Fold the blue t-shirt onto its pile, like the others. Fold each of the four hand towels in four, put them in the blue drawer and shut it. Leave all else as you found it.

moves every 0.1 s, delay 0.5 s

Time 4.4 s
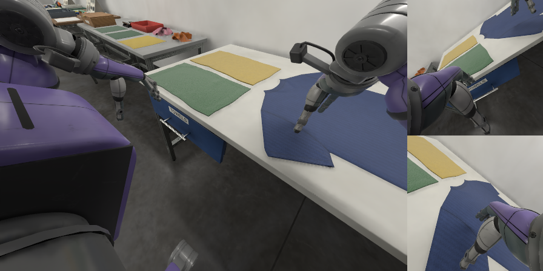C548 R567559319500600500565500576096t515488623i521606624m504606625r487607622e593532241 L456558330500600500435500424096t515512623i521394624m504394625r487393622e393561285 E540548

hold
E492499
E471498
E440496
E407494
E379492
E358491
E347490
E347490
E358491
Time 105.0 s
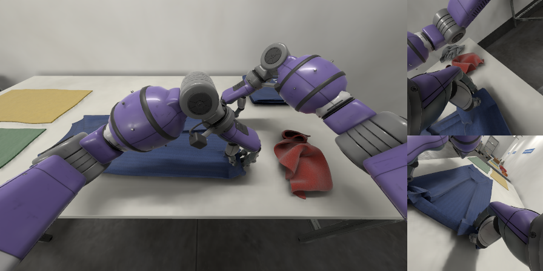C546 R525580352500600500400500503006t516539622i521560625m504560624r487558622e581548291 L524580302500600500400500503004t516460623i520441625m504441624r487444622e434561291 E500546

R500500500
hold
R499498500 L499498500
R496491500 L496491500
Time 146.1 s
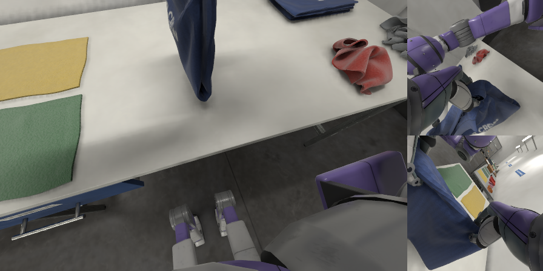C566 R483513361491595529404500471009t518538622i521563625m504562624r488560622e561496314 L497512317493597523404500471005t515460622i520440625m504440624r487442622e421509281 E483566

hold
hold
hold
hold
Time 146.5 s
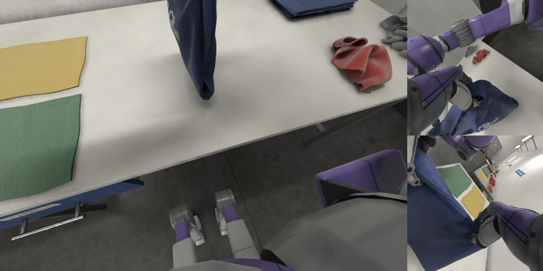C566 R483513361491595529404500471009t518538622i521563625m504562624r488560622e560496314 L497512318493597523404500471005t515460622i520440625m504440624r487442622e421509281 E483566

R498501508502500501500 L498501508
R496502515505501502500 L496502516501500500500
R495503519506501503500 L495503520
R495502519506501503500r500499500 L495502519501500501500e501497500
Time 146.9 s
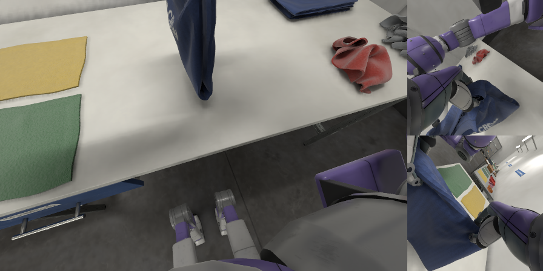C566 R483513361491595529404500471009t518538622i521563625m504562624r488560622e560496314 L497512318493597523404500471005t515460622i520440625m504440624r487442622e421509281 E483566

R495502519506502503500 L495502519502500501500e501498500
R494503518505502502500 L495501519
R495503519505502502500 L495503519
R495502519506501503500 L494502520502499500500
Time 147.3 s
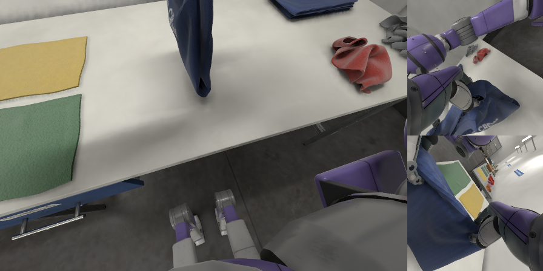C566 R482514366489593534404499472009t518538622i521563625m504562624r488560622e559497315 L495513323493597524404500471005t515460622i520440625m504440624r487442622e422510282 E483566

R495503518506502503500t500515495 L495502519
R495503518506502502500 L495502518502500501500
R495503519506502502500m500496499r500499500 L495502519
R495503519506502503500t500515494i499487496r500498500 L495502519
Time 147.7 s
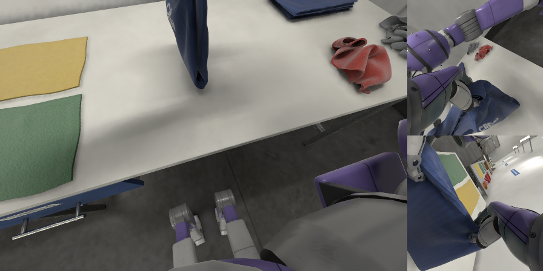C566 R480515375486590542404498474009t517538622i521563625m504562624r488559622e555499316 L493514331492596525404500471005t515460622i520440625m504440624r487442622e423510282 E483566

R495503519506501503500 L495502519502500500500
R494503518506501503500t500516494 L495502519
R495503519506502502500m500496498 L494502519
R496504518506502502500 L496503518501500501500
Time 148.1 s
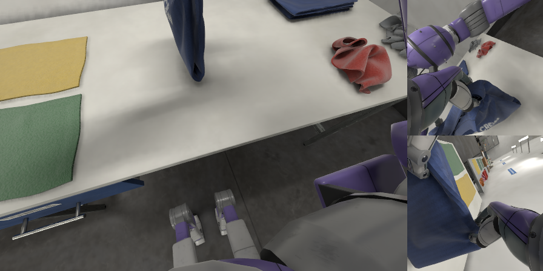C566 R477516383484586549403496476009t517539623i521563625m504562624r488559622e552501316 L491516340491596527404500470005t515460622i520440625m504440624r487442622e425510283 E483566

R500507512m500495498e496502502 L501507512
R504512506e506504501 L505512505
R508514503 L507514502
R508515502 L508514502
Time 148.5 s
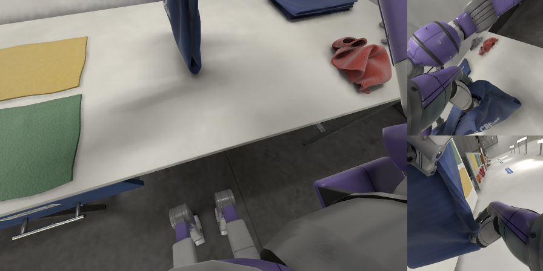C566 R475517391482581556403494478008t517539623i521563625m504561625r488558622e547503317 L488517348491596528404500471005t515460622i520440625m504440624r487442622e428510285 E483566

R508515502 L508515502501500500500
R507514502 L507514502
R504508501 L504509501
hold
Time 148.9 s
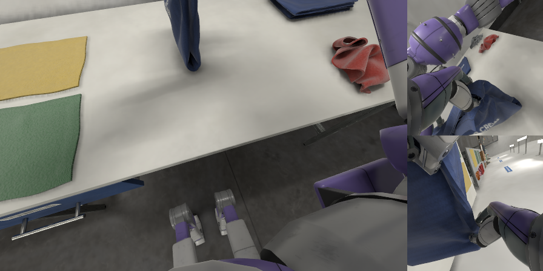C566 R476521395482579559403494478008t517538623i521563625m504561624r488558622e548505318 L490521351491595529404500471005t515460622i520440625m504440624r487442622e430512286 E483566

R500500500
hold
hold
E503490
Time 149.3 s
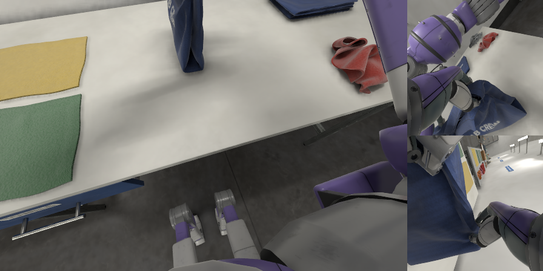C566 R479527396482579559403494478008t517538623i521563625m504561624r488558622e552508318 L492526352491595530404500471005t515460622i520440625m504440624r487442622e430516286 E483566

E509465
E518433
E525406
E528398
E525410
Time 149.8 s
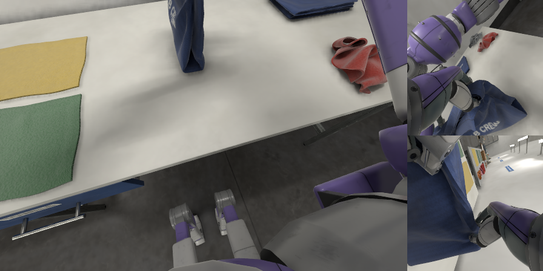C566 R480527395482579559403494479008t517538623i521563625m504561624r488558622e552508318 L493527352491595530404500471005t515460622i520440625m504440624r487442622e431516286 E483565

E517439
hold
hold
hold
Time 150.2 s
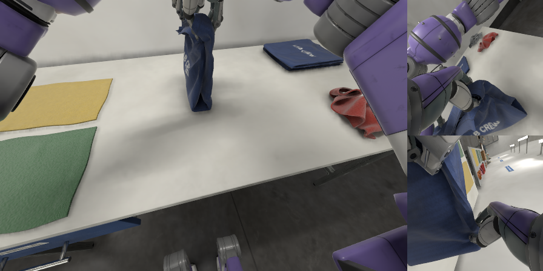C547 R494533392487579560401494487008t517538623i521563625m504561624r488558622e560514308 L503532348494595530402500480005t515460622i520440625m504440624r487442622e435522288 E488547

hold
hold
hold
hold
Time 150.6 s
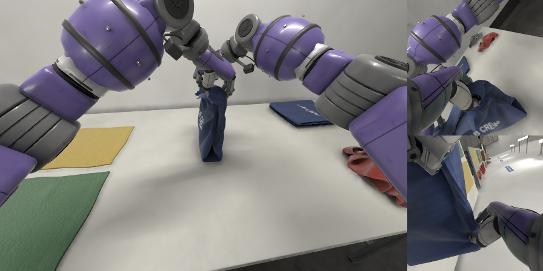C535 R504537390491579561400494493008t517538623i521563625m504561624r488558622e564519303 L510537346495595531401500485005t515460622i520440625m504440624r487442622e439526290 E491535

hold
B503496500
B506491500
B510487500
B513483500
B515478500
B518474499
B520471499
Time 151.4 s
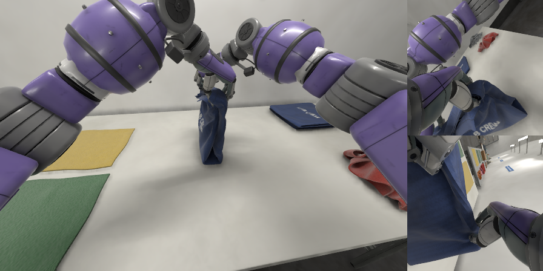C535 R504537390491579561400494493008t517538623i521563625m504561624r488558622e565519303 L510537346496595531401500486005t515460622i520440625m504440624r487442622e439526290 E491534

B522469500
B524467500
B525465500
B527463499
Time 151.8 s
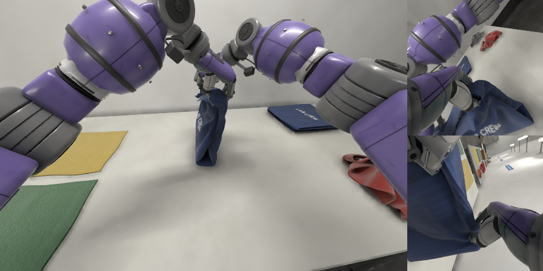C535 R504537390491579561400494494008t517538623i521563625m504561624r488558622e564519303 L510537346495595531401500486005t515460622i520440625m504440624r487442622e439526290 E491534

B527462499
B528461499
B527462500
B526463500
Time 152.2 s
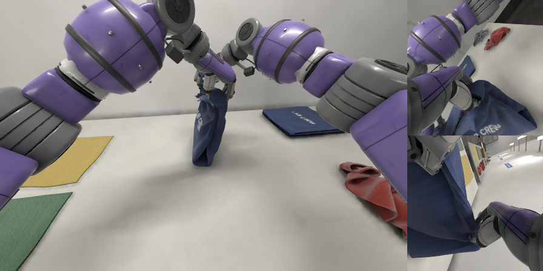C535 R504537390491579561400494493008t517538623i521563625m504561624r488558622e563519301 L510537345495595531401500486005t515460622i520440625m504440624r487442622e437526288 E491534

B525464500
B524466499
B523468499
B520471500
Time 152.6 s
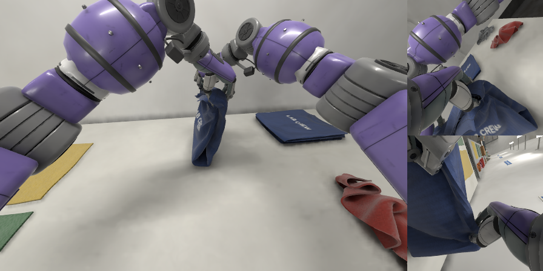C535 R504537390491579561400494493008t517538623i521563625m504561624r488558622e564519302 L510537345495595531401500486005t515460622i520440625m504440624r487442622e439526289 E491534

B518475500
B515479500
B512483500
B509486500
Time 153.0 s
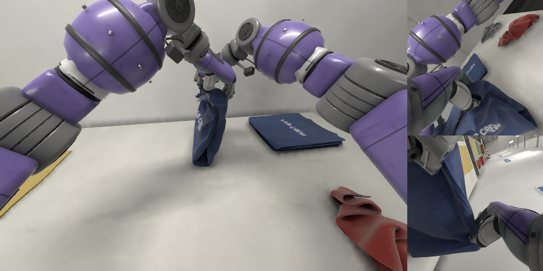C535 R504537390491579561400494493008t517538623i521563625m504561624r488558622e564519303 L510537345495595531401500486005t515460622i520440625m504440624r487442622e439526290 E491534

L500499499 B506491500
B503496500
B501497500
B500493500
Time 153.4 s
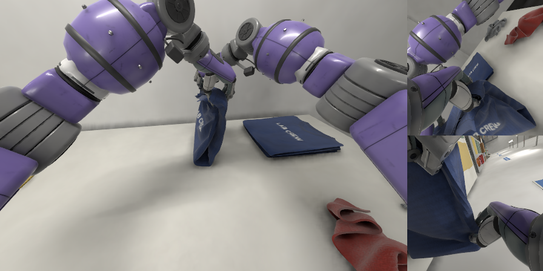C535 R504537390491579561400494493008t517538623i521563625m504561624r488558622e564519302 L510537345495595531401500486005t515460622i520440625m504440624r487442622e439526289 E491534

B500486500
B500479500
B500474500
B500469500
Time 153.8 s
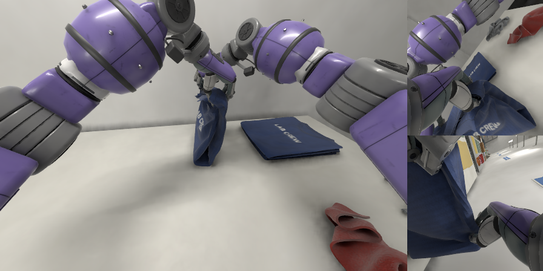C535 R504537390491579561400494493008t517538623i521563625m504561624r488558622e564519303 L510537345495595531401500486005t515460622i520440625m504440624r487442622e439526290 E491534

B500467500
B500465500
B500465500
B500467500
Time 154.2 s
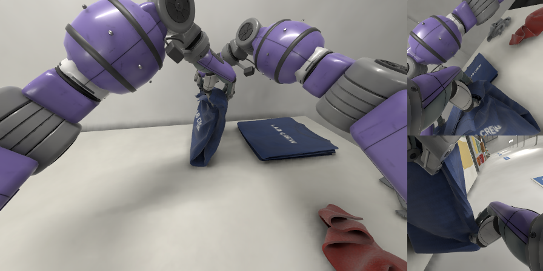C535 R504537390491579561400494494008t517538623i521563625m504561624r488558622e564519303 L510537345495595531401500486005t515460622i520440625m504440624r487442622e439526290 E491534

B500469500
B500472500
B500477500
B500483499
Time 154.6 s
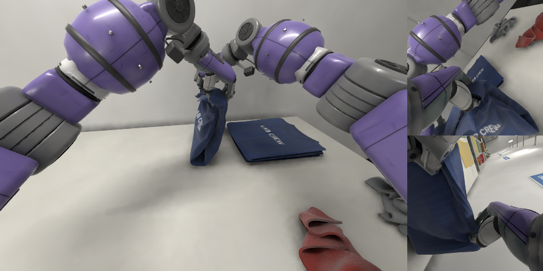C535 R504537390491579561400494493008t517538623i521563625m504561624r488558622e564519303 L510537345495595531401500486005t515460622i520440625m504440624r487442622e439526290 E491534

R498500500500500500500 B500489500
hold
R499500500
hold
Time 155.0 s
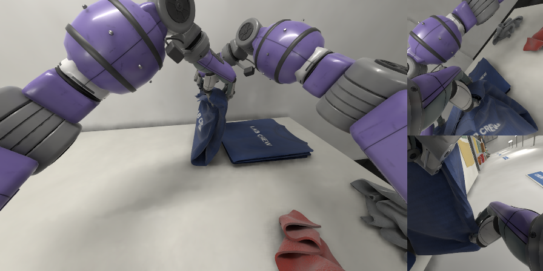C535 R504537390491579561400494493008t517538623i521563625m504561624r488558622e564519303 L510537345495595531401500486005t515460622i520440625m504440624r487442622e439526290 E491534

hold
hold
hold
hold
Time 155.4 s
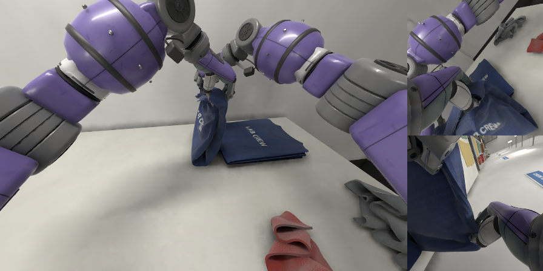C535 R504537390491579561400493493008t517538623i521563625m504561624r488558622e564519303 L510537345495595531401500486005t515460622i520440625m504440624r487442622e439526290 E491534

hold
R500500500 L500500500
hold
hold
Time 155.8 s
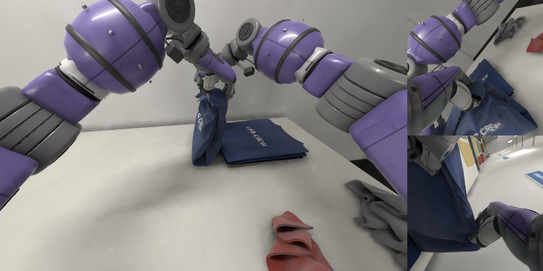C535 R504537390491579561400494493008t517538623i521563625m504561624r488558622e564519303 L510537345495595531401500486005t515460622i520440625m504440624r487442622e439526290 E491534

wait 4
B500497500
B500491500
B501483501
B502476501
B502471501
B501468501
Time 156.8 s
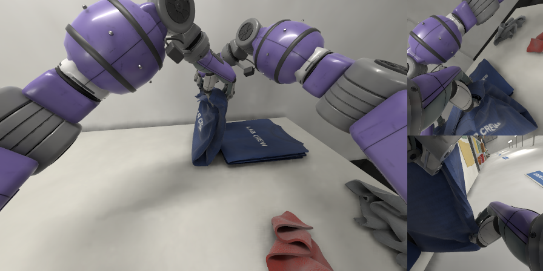C535 R504537390491579561400494493008t517538623i521563625m504561624r488558622e564519303 L510537346495595531401500486005t515460622i520440625m504440624r487442622e439526290 E491534

B501467501
B501470501
B502473501
B501480501
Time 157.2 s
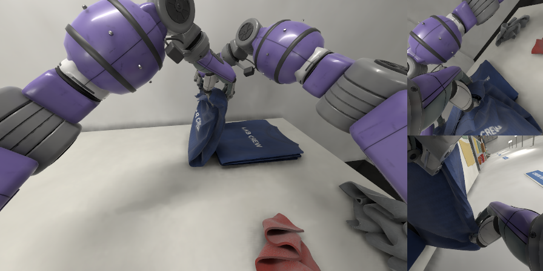C535 R504537390491579561400494494008t517538623i521563625m504561624r488558622e564519303 L510537346495595531401500486005t515460622i520440625m504440624r487442622e439526290 E491534

B501487501
hold
Rr500499500
hold
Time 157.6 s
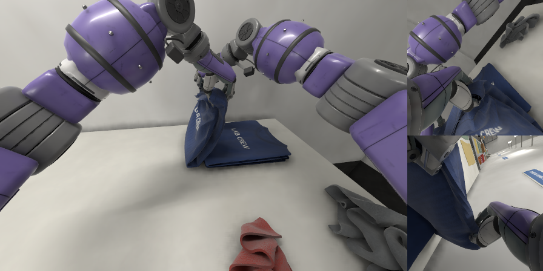C535 R504537390491579561400493493008t517538623i521563625m504561624r488558622e564519303 L510537346495595531401500486005t515460622i520440625m504440624r487442622e439526290 E491534

hold
hold
hold
hold
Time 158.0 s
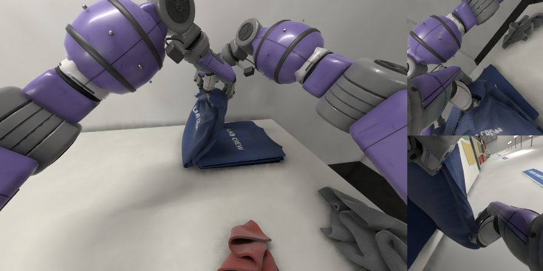C535 R504537390491579561400493493008t517538623i521563625m504561624r488558622e564519303 L510537346495595531401500486005t515460622i520440625m504440624r487442622e439526290 E491534

hold
R506503501500500501500 L506503501
R512507502500499502500 L512507502500500501500
R516509502 L516509502
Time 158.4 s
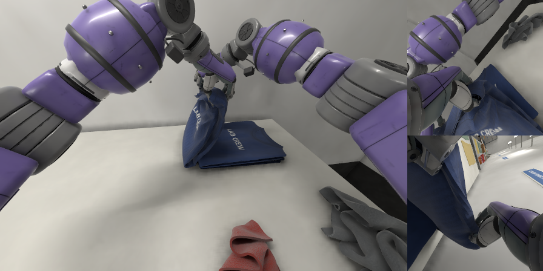C535 R504537390491579561400494493008t517538623i521563625m504561624r488558622e564519303 L510537346495595531401500486005t515460622i520440625m504440624r487442622e439526290 E491534

R516509502500498502500 L515509502500499501500
R515509502 L514509502500499501500
R514508502500499502500 L514509502
R515509502500499502500 L515508502500500501500
R515509503500498502500 L515508502500499502500
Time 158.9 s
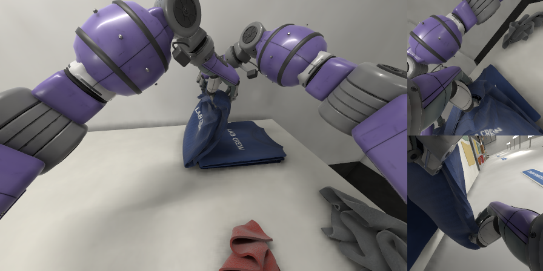C535 R508539391489579561401492493008t517538623i521563625m504561624r488558622e567521302 L514539346495595531401499486005t515460622i520440625m504440624r487442622e442527290 E491534

R515508503 L515508501
R515508502500499502500 L515508501500500501500e510495500
R515508502500499502500 L514508502500500501500e508491499
R514508502500499502500 L514507502e508491499
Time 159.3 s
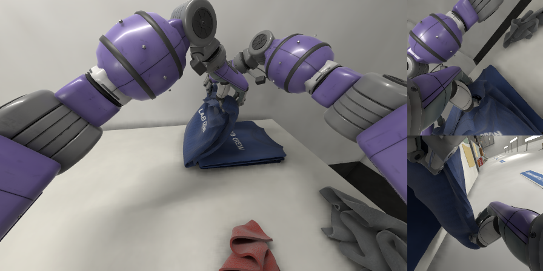C535 R514543392485578560401489490008t517538623i521563625m504561624r488558622e571525302 L520543347493595530401497485005t515460622i520440625m504440624r487442622e448528291 E491534

R509505501i499486496 L509505501
hold
hold
Rt500517493r500499499
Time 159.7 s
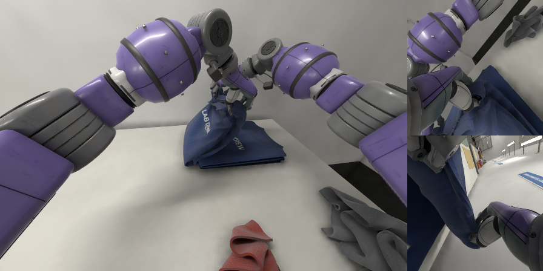C535 R520547392482578560402486488008t517539623i521563625m504561624r488558622e573527302 L527547348491595530401495484005t515460622i520440625m504440624r487442622e453526291 E491534

hold
R499500500
R497500500r500499500 L498500500 B500498500
R496500500 L495500499 B500496500
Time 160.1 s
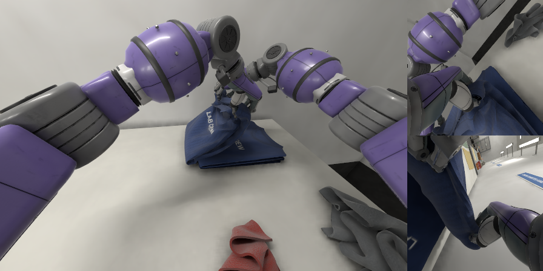C535 R523548393481578560402485488008t517538623i520563626m504561624r488558622e574529301 L529548348491595530401495484005t515460622i520440625m504440624r487442622e454525291 E491534

R495500500 L494500499 B500494500
R493500499 L493499499 B500493500
R491500499 L491499499 B500491500
R490500499 L490500498 B500489500
R488500498 L488500498 B499487500
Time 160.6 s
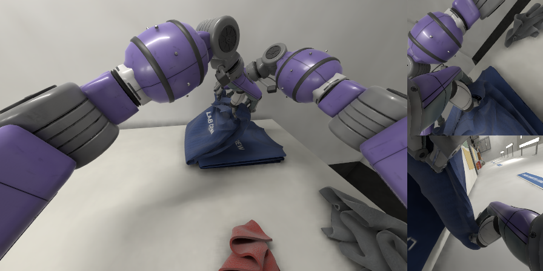C535 R522548393481578560402485488008t517538623i520563626m503561624r487557622e574529302 L528548348491595530401495484005t515460622i520440625m504440624r487442622e453525291 E491534

R487500498 L488500498 B499486500
R486500498e496497501 L486499498 B500486500
R484500498 L485499498 B500485500
R485500499 L484500498 B500484500
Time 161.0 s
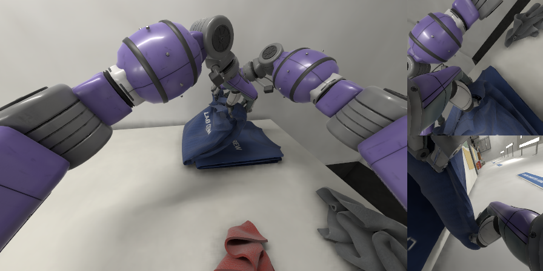C535 R519548392481578560402485488008t517538623i520563626m503561624r487557622e573529302 L525548348491595530401495484005t515460622i520440625m504440624r487442622e451525291 E491534

R485500498 L485500497 B500484500
R485499498 L485500498 B500484500
R483499498 L483500498 B499484500
R484500498 L484500498 B499484500
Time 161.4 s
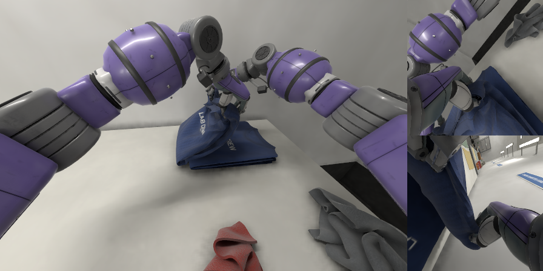C535 R513548392481578560402485488008t517538623i520563626m503561624r487557622e572528302 L520548347491595530401495484005t515460622i520440625m504440624r487442622e445527291 E491534

R486500497 L486499498 B500484500
R486500498 L486499498e488499497 B500485500
R487500499 L487500498e488497497 B500486500
R487500498 L487500498 B500488500
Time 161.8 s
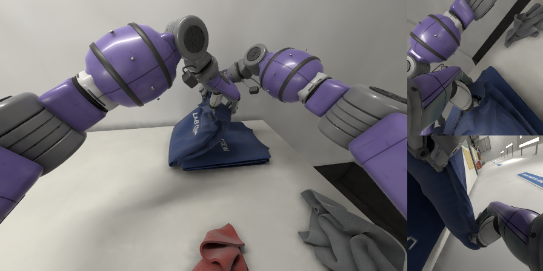C535 R506548391481578560402485488008t517538623i520563626m503561624r487557622e569528303 L512548346491595530401495484005t515460622i520440625m504440624r487442622e438528290 E491534

R489499498 L489499498 B500489500
R490500499 L491500499 B500490500
R492500500 L493500499 B500492500
R494500500e496495501 L494500499 B500494500
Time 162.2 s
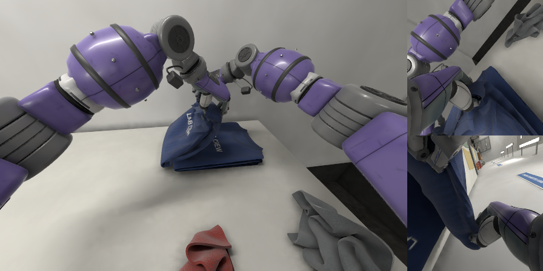C535 R500548390481578560402485488008t517538623i520563626m503561624r487557622e566528303 L506548345491595530401495484005t515460622i520440625m504440624r487442622e433529289 E491534

R496499500 L495499499 B500495500
R497500499 L497499499
hold
R500500500
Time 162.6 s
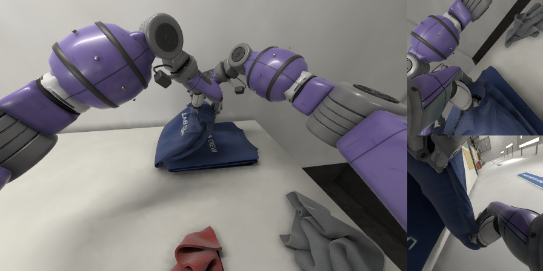C535 R495548389481578560402485488008t517538623i520563626m503561624r487557622e563528304 L502548345491595530401495484005t515460622i520440625m504440624r487442622e429529287 E491534

hold
hold
hold
L500500500
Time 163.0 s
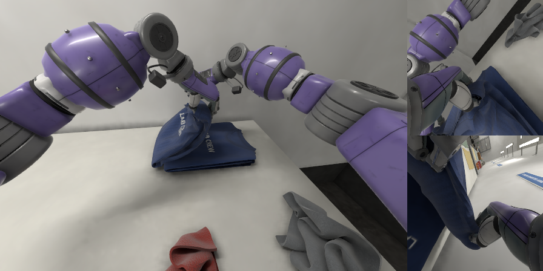C535 R493548389481578560402485488008t517538623i520563626m503561624r487557622e562526304 L500548344491595530401495484005t515460622i520440625m504440624r487442622e427529287 E491534

hold
hold
hold
R508507501500500501500 L509506501499499502500
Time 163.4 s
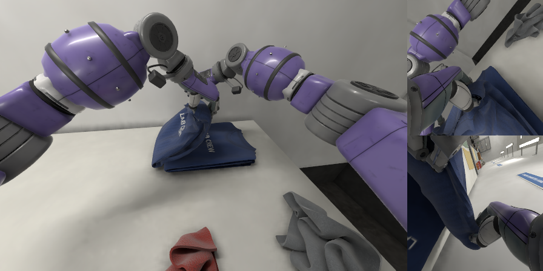C535 R493548389481578560402485488008t517538623i520563626m503561624r487557622e563526304 L500548344491595530401495484005t515460622i520440625m504440624r487442622e428529287 E491534

R517513502500499503500 L517513502498499503500
R522517504499499504500 L522516503498499504500
R521516504499498504500 L521516503498499504500
R520517503500498503500 L520515502498499503500
R521517503500499503500 L521516502498498503500
R521516503499499503500 L521516503498498504500
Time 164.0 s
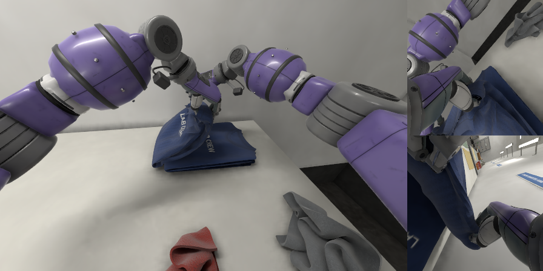C535 R496550389480578560402484488008t517538623i520563626m503561624r487557622e564527304 L502549345489595529402493484005t515460622i520440625m504440624r487442622e429529287 E491534

R520516503499499503500 L521516503498499504500
R517517503500499503500 L517516502498499503500
R513516503500500503500i500486495 L514516501498499503500
R511516502499500503500 L513517501498499503500e516497501
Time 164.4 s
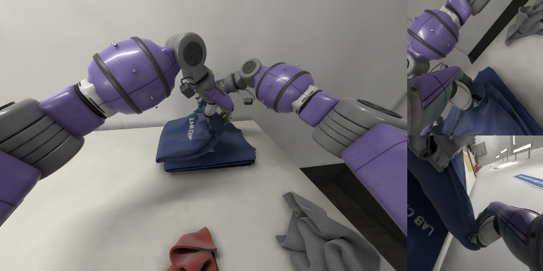C535 R505557391474577559403478485008t517539623i520563626m503561624r487557622e570535303 L512557346483595525403487482005t515460622i520440625m504440624r487442622e440530290 E491534

R512517502499499502500 L513517502498499503500e514493499
R513517503500499502500 L512516502498499503500e515493499
R511517502500500502500 L512517502498500503500e517496499
R512517502499500503500 L512517502498500503500e519500499
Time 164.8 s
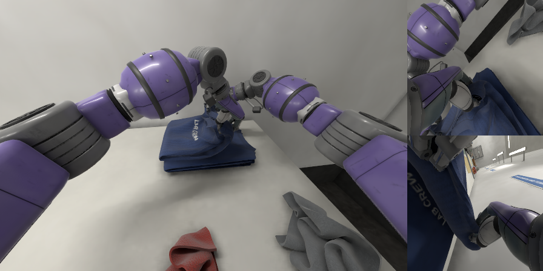C535 R512564392470576558405474484008t517539623i520563626m503561624r487557622e572540302 L519564347477595521404481481005t515460622i520440625m504440624r487442622e450531291 E491534

R511515502 L511515502498499503500
R506509502500500501500 L507509500
R503504501 L503503500
hold
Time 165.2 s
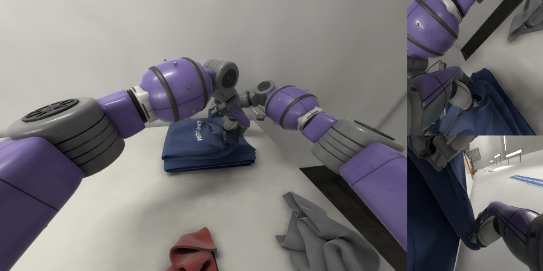C535 R517571393467575557406471484008t517539623i521563626m503561624r487557622e572543302 L523571347473595518405477480005t515460622i520440625m504440624r487443622e455529291 E491534

hold
hold
R499500500 L499500500
R497500500 L498500499 B500498500
